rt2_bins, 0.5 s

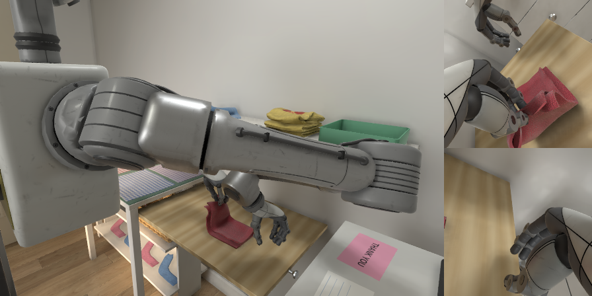R 513 -211 816, 0 1 -100, 90 -43 0, 32, tips 15 27 134, 25 75 136, 7 75 135, -12 76 131. L 552 35 836, 23 0 -97, -3 100 -1, 3, tips 18 -46 133, 25 -66 135, 6 -66 135, -12 -61 132. Base. Camera -69 -563 1299, 70 66 -29, 69 -72 2

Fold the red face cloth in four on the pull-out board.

0 128 128 128 128 128 128 176 128 128 128 128 128 128 128 128 128 128 128 128 130 96 114 128 139 129 255 128 128 128 128 128 128 128 128 128 128 128 128 128 128 128
